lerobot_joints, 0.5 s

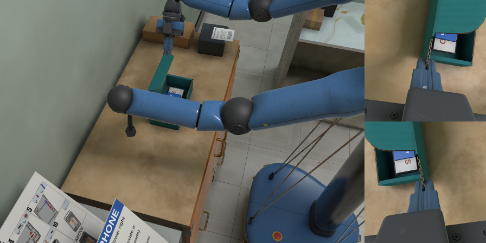R joints 4 51 43 35 -98 -90, 697 -134 134, -4 57 -82, 100 1 -4, 2. L joints 4 50 45 35 -99 -89, 696 136 134, -2 -58 -82, -100 0 3, 2. Torso joints 761. Base. Camera 379 818 1040, 16 -58 -80, -96 -27 1
{"right_j1.pos": 4.2, "right_j2.pos": 51.4, "right_j3.pos": 43.2, "right_j4.pos": 35.2, "right_j5.pos": -98.2, "right_j6.pos": -90.1, "right_grip.pos": 2, "left_j1.pos": 4.5, "left_j2.pos": 50.5, "left_j3.pos": 45.1, "left_j4.pos": 35.4, "left_j5.pos": -98.5, "left_j6.pos": -89.2, "left_grip.pos": 2, "t1.pos": 761.0, "forward.pos": 0.0, "left.pos": 0.0, "turn_left.pos": 0.0}

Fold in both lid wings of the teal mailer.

{"right_j1.pos": 3.6, "right_j2.pos": 37.0, "right_j3.pos": 70.1, "right_j4.pos": 34.0, "right_j5.pos": -96.0, "right_j6.pos": -68.3, "right_grip.pos": 0, "left_j1.pos": 3.9, "left_j2.pos": 36.5, "left_j3.pos": 71.1, "left_j4.pos": 34.2, "left_j5.pos": -95.8, "left_j6.pos": -67.7, "left_grip.pos": 0, "t1.pos": 761.0, "forward.pos": 0.2, "left.pos": 0.0, "turn_left.pos": 0.0}
